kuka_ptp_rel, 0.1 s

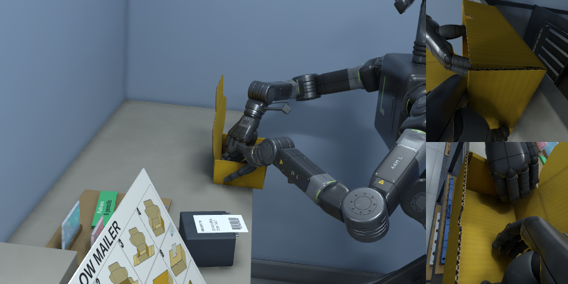R joints 64 37 -67 102 69 -63 -2, 476 -67 845, -2 -4 -100, 49 87 -4, 47, tips 15 16 125, 21 78 125, 4 78 125, -12 78 121, -27 80 109. L joints 45 42 -55 109 54 -42 -51, 519 77 850, 69 -7 -72, 3 100 -7, 9, tips 15 -34 124, 21 -58 126, 4 -59 126, -12 -59 122, -27 -61 109. Torso joints 261. Base. Camera 514 1469 1502, 4 -93 -37, -99 -7 8

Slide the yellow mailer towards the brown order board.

R: PTP_REL {A1 -0.44, A2 -0.46, A3 -0.14, A4 -0.48, A5 -1.89, A6 0.11, A7 2.43}
R: GRIP(46.7)
R: SET_index({index_x -0.1, index_y -1.3, index_z -0.2})
L: PTP_REL {A1 0.38, A2 -0.23, A3 -0.13, A4 -0.79, A5 0.59, A6 0.19, A7 -0.60}
L: GRIP(0.0)
L: SET_thumb({thumb_x 0.5, thumb_y -4.0, thumb_z -1.9})
L: SET_index({index_x 0.0, index_y 2.3, index_z -1.9})
L: SET_middle({middle_x 0.0, middle_y 1.0, middle_z -1.3})
L: SET_ring({ring_x 0.0, ring_y 2.2, ring_z 0.0})
L: SET_little({little_x 0.0, little_y 1.7, little_z 0.0})
